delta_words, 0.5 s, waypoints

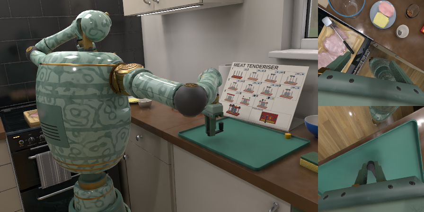R 179 401 996, 0 100 0, -37 0 93, 21. L -391 162 1542, 18 96 23, 78 0 -62, 110. Base. Camera 446, -2 27 96, 100 6 0

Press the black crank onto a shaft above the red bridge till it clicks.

R left 5 up 33 away 52 ccw 20 close 10 L down 1 B500500500
